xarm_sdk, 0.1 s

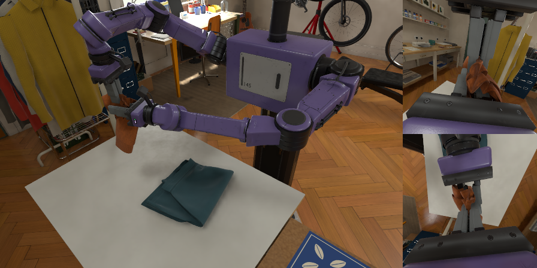R 561 -271 1194, -6 -2 -100, 93 35 -7, 8. L 571 -283 1158, 34 -94 0, -94 -34 0, 17. Base. Camera 904 400 1567, -58 -54 -60, -65 76 -5
right.set_servo_cartesian([561.0, -270.6, 1194.3, -176.1, -0.2, 110.5])
right.set_gripper_position(68)
left.set_servo_cartesian([571.2, -282.9, 1158.4, 65.7, -89.9, 44.4])
left.set_gripper_position(150)
base.move(0.0, 0.0, 0.0)

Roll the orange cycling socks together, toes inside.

right.set_servo_cartesian([560.4, -271.0, 1194.0, -175.8, -0.2, 110.4])
right.set_gripper_position(40)
left.set_servo_cartesian([572.1, -282.5, 1158.1, 73.7, -89.9, 36.5])
left.set_gripper_position(77)
